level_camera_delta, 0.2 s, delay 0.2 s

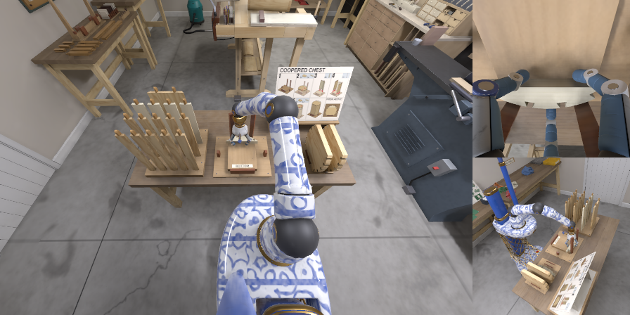R 25 775 609, 4 100 4, -85 1 52, 74, tips 0 -45 147, 39 22 147, -40 23 146. Base. Head 0 58. Camera 809, 0 85 53, 100 0 0

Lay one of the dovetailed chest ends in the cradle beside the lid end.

R520451461500500500499t500500500i499499499m500500500 B500500500
